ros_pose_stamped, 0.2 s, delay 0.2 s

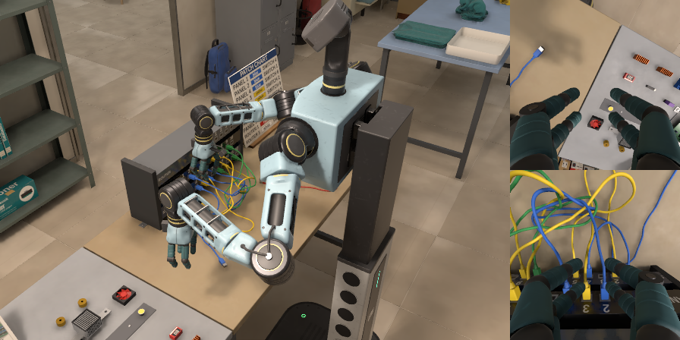R 490 31 159, 0 0 -100, 2 100 0, 27, tips 18 -23 131, 19 20 131, -19 22 131, -19 -21 131. L 272 422 200, 0 0 -100, -40 91 0, 38, tips 19 27 131, 19 -28 131, -19 -27 131, -19 27 131. Base. Camera -422 1159 1219, 43 -68 -59, -85 -53 0
right_pose: {position: {x: 0.4903, y: 0.0309, z: 0.1591}, orientation: {x: 0.010, y: 1.000, z: 0.001, w: 0.002}}
right_gripper: {position: 0.0272}
right_thumb: {thumb_x: 0.0183, thumb_y: -0.0233, thumb_z: 0.1308}
right_index: {index_x: 0.0186, index_y: 0.0201, index_z: 0.1311}
right_middle: {middle_x: -0.0186, middle_y: 0.0223, middle_z: 0.1310}
right_ring: {ring_x: -0.0186, ring_y: -0.0214, ring_z: 0.1306}
left_pose: {position: {x: 0.2721, y: 0.4224, z: 0.2003}, orientation: {x: 0.206, y: -0.978, z: 0.002, w: 0.001}}
left_gripper: {position: 0.0383}
left_thumb: {thumb_x: 0.0187, thumb_y: 0.0270, thumb_z: 0.1309}
left_index: {index_x: 0.0186, index_y: -0.0275, index_z: 0.1311}
left_middle: {middle_x: -0.0186, middle_y: -0.0267, middle_z: 0.1312}
left_ring: {ring_x: -0.0186, ring_y: 0.0272, ring_z: 0.1309}
base: {forward: 0.0000, left: 0.0000, turn_left: 0.000}

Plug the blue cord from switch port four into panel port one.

right_pose: {position: {x: 0.4083, y: -0.0723, z: 0.1822}, orientation: {x: 0.010, y: 1.000, z: -0.001, w: -0.001}}
right_gripper: {position: 0.0385}
right_thumb: {thumb_x: 0.0183, thumb_y: -0.0279, thumb_z: 0.1305}
right_index: {index_x: 0.0186, index_y: 0.0276, index_z: 0.1309}
right_middle: {middle_x: -0.0186, middle_y: 0.0269, middle_z: 0.1311}
right_ring: {ring_x: -0.0186, ring_y: -0.0275, ring_z: 0.1310}
left_pose: {position: {x: 0.2708, y: 0.4212, z: 0.2012}, orientation: {x: 0.207, y: -0.978, z: 0.001, w: 0.000}}
left_gripper: {position: 0.0382}
left_thumb: {thumb_x: 0.0187, thumb_y: 0.0269, thumb_z: 0.1309}
left_middle: {middle_x: -0.0186, middle_y: -0.0269, middle_z: 0.1313}
left_ring: {ring_x: -0.0186, ring_y: 0.0270, ring_z: 0.1315}
base: {forward: -0.0003, left: -0.0001, turn_left: 0.000}
